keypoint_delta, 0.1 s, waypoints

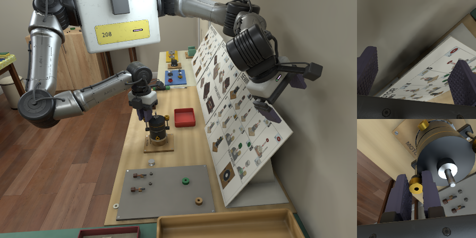R -152 478 794, 0 100 0, 90 0 -43, 17. L 242 284 517, 60 79 13, -65 57 -50, 94. Base. Camera 1415, -3 53 85, 100 5 0

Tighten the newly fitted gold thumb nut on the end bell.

R500500499493500500509500502 L501499500497500500498502501 B500500500
